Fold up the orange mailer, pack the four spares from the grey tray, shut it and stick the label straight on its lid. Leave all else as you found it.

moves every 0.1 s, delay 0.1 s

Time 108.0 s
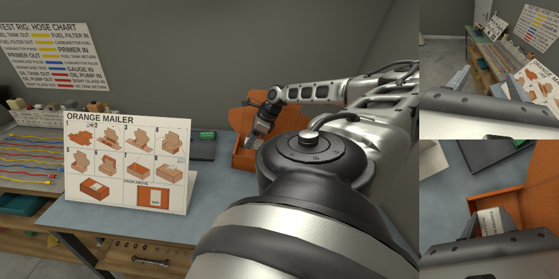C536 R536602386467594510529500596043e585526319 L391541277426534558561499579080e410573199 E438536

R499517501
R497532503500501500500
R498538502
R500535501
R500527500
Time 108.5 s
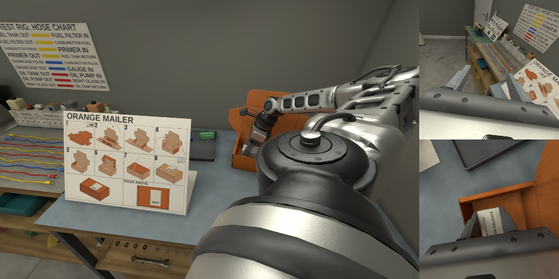C536 R536614386467594510530500596043e582529323 L391541277426534558561499579080e410573199 E438536

R500519500
R500512500
R500507500500500500510
R501503500500500500508
R500500500
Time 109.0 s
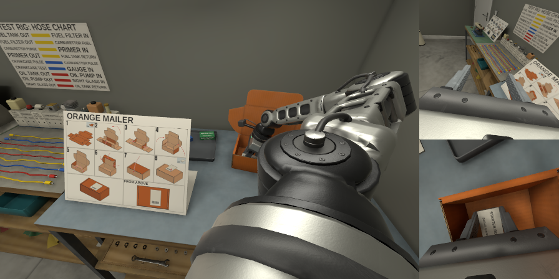C536 R536624387467594510530500596046e579532327 L391541277426534558561499579080e410573199 E438536

hold
hold
hold
R499478500
R497457501
R495450501
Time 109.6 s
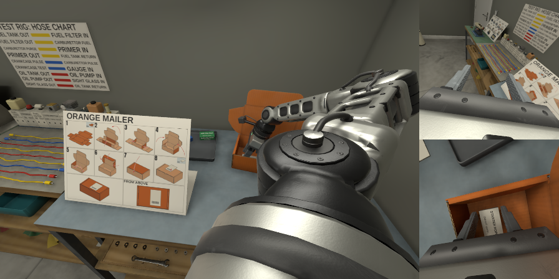C536 R535618387467594511530500595051e580531325 L391541277426534558561499579080e410573199 E438536

R491452502499501500500e506492491
R483456505500503500500
R474461508501506501510
R464477511501510502500
R457495514501513502511
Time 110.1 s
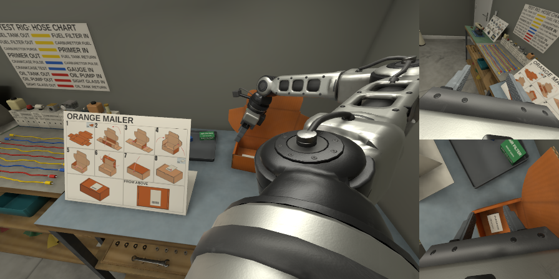C536 R526594390467593514537499593061e582526323 L391541277426534558561499579080e410573199 E438536

R455509515501514502500
R455516515502515503511
R456518517502515503500
R457517519502515502511
R458513522502515502500
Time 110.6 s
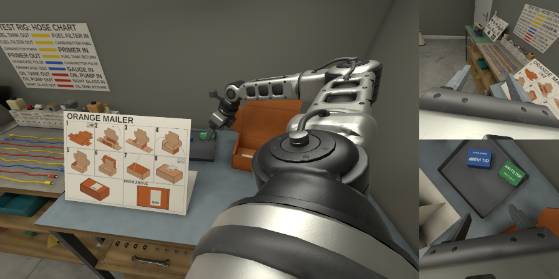C536 R501600398469592525561499580093e570528336 L391541277426534558561499579080e410573199 E438536

R459509525502515503510
R460504529502515503500
R461501532502514502500
R462499533502511501500
R463502532501507501500
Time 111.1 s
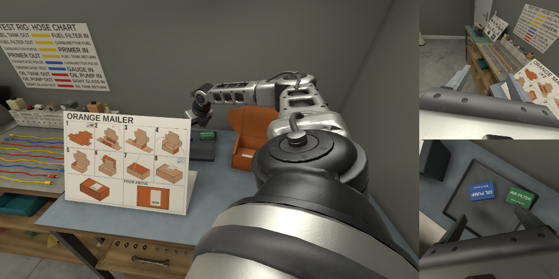C536 R479604414473590535580500560104e549538348 L391541277426534558561499579080e410573199 E438536

R467514527501504501500
R474523521
R487517512
R497505504
hold
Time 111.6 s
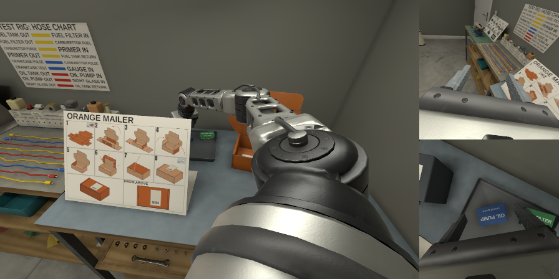C536 R465611424474589537583500556104e527547351 L391541277426534558561499579080e410573199 E438536

R501500500
hold
hold
hold
R500500501
hold
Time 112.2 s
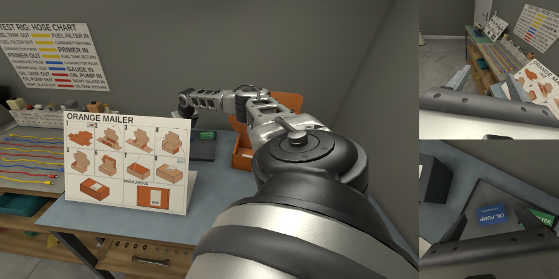C536 R466611425474589538583500556104e527547351 L391541277426534558561499579080e410573199 E438536

R500500500
Re500496501
hold
R500508500
R502524499
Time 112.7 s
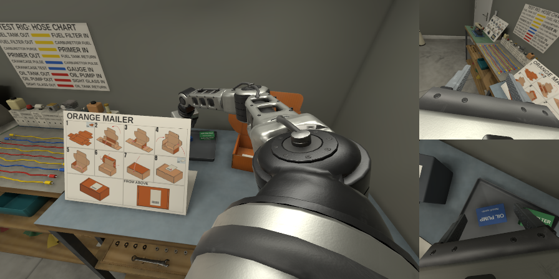C536 R466611425474589538583500556104e526545351 L391541277426534558561499579080e410573199 E438536

R502530499
R501525500
R500516500
R500510500
R500507500
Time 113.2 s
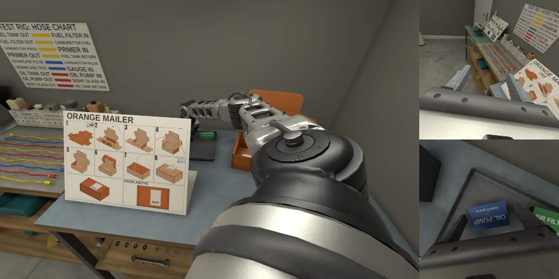C536 R466623425474589538583500556104e523551350 L391540277426534558561499579080e410573199 E438536

hold
hold
R500499500500501500471
hold
hold
